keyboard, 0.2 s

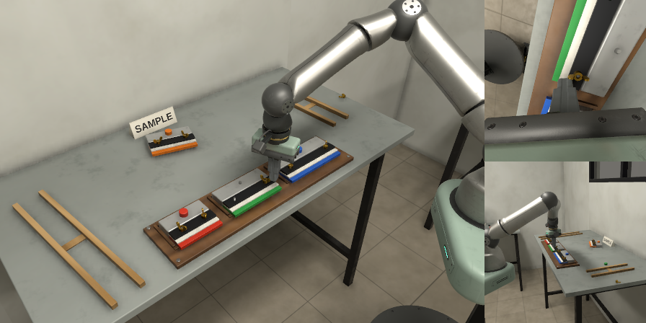R 81 706 860, 0 100 0, -90 0 43, 0. Camera 768, 0 61 79, 100 0 0

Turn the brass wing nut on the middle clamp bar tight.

> a13 s16
